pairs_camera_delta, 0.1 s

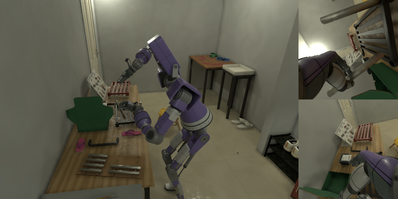R -252 -153 1553, -69 72 -5, -15 -8 99, 96, tips 15 -12 123, 21 106 124, 4 106 125, -13 107 122. L -244 69 1588, -93 16 32, -21 48 -85, 14, tips 16 -32 124, 22 -61 125, 4 -60 125, -12 -59 122. Base. Camera 955, -1 -90 -43

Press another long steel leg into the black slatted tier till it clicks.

R: position x=+0 y=+0 z=+0 | L: position x=-24 y=+4 z=+19 rotation rx=-0.2 ry=-4.1 rz=+9.1 grip=-14 thumb thumb_x=-1 thumb_y=-26 thumb_z=-10 index index_x=-1 index_y=+15 index_z=-6 middle middle_x=+1 middle_y=+8 middle_z=-3 ring ring_x=+0 ring_y=+4 ring_z=-1 | base forward=+0 left=+0 turn_left=+0.0
